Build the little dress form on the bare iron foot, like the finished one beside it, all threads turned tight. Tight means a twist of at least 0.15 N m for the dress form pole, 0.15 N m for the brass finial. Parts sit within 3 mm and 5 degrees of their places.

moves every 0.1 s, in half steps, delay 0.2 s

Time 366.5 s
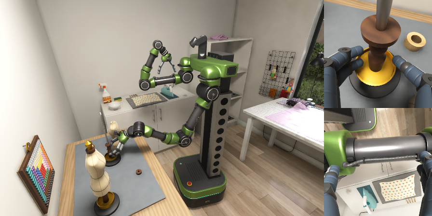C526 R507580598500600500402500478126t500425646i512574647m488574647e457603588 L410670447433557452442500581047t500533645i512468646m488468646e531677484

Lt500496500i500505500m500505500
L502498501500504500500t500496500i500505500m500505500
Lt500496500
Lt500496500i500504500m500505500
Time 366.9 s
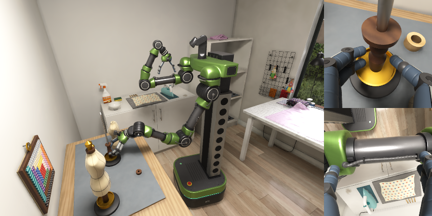C526 R507580598500600500402500478126t500425646i512574647m488574647e457603588 L410670447433557452442500582037t500528645i512473646m488473646e531677483

L503498499500504500500t500496500i500504500m500505500
Lt500496500i500504500
Lt500496500i500505500m500499500
L502498501502502501500t500496500i500505500m500499500
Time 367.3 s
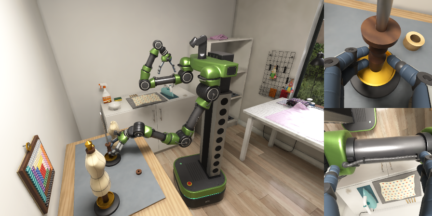C526 R507580598500600500402500478126t500425646i512574647m488574647e457603588 L410670447432557454444500583028t500523645i512478646m488478647e531677483

L502498501502504501500t500495498i500504498m500505498
Lt500482493i500514495m500516495
L502500501500504500500t500472485i500524489m500525490
L502500501498510499500t500469482i500526488m500526489
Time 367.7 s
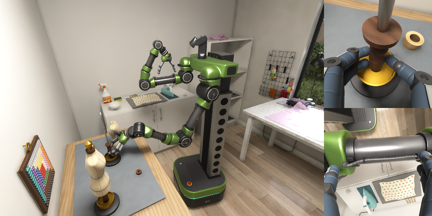C526 R507580598500600500402500478126t500425646i512574647m488574647e457603588 L410670447431557455445500584024t500520645i512480647m488479646e531677482

L504500501500516500500t500469483i500526488m500526489
L504500499500522500500t500470484
L504500499500522500500t500471484
L504500499500516500500
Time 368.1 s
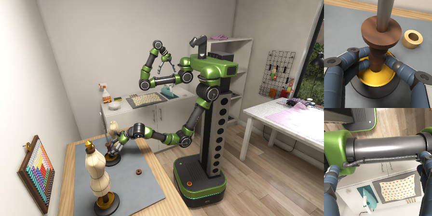C526 R507580598500600500402500478126t500425646i512574647m488574647e457603588 L410670447429557459451500587020t500518644i512481646m488481646e531676481

hold
hold
hold
L504502499500520500500
